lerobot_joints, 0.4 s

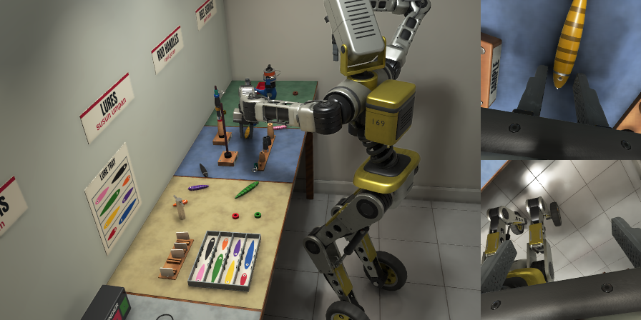R joints 8 122 24 123 -46 97 -140, 272 -298 328, 0 0 -100, 0 -100 0, 110. L joints 83 3 -99 51 -95 77 -10, 563 32 17, 8 5 -100, -86 -50 -9, 31. Torso joints 351. Base. Camera -611 1382 1033, 57 -62 -54, -78 -62 -10
{"right_j1.pos": 8.2, "right_j2.pos": 121.9, "right_j3.pos": 24.1, "right_j4.pos": 122.6, "right_j5.pos": -45.5, "right_j6.pos": 96.7, "right_j7.pos": -139.9, "right_grip.pos": 100, "left_j1.pos": 82.9, "left_j2.pos": 3.3, "left_j3.pos": -99.2, "left_j4.pos": 51.4, "left_j5.pos": -95.0, "left_j6.pos": 77.2, "left_j7.pos": -9.8, "left_grip.pos": 28, "t1.pos": 350.8, "forward.pos": 0.0, "left.pos": 0.0, "turn_left.pos": 0.0}

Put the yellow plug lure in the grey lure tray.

{"right_j1.pos": 8.2, "right_j2.pos": 121.9, "right_j3.pos": 24.1, "right_j4.pos": 122.6, "right_j5.pos": -45.5, "right_j6.pos": 96.7, "right_j7.pos": -139.9, "right_grip.pos": 100, "left_j1.pos": 82.9, "left_j2.pos": 3.4, "left_j3.pos": -99.2, "left_j4.pos": 51.4, "left_j5.pos": -95.0, "left_j6.pos": 77.3, "left_j7.pos": -9.4, "left_grip.pos": 11, "t1.pos": 350.8, "forward.pos": -0.1, "left.pos": 0.0, "turn_left.pos": 0.0}
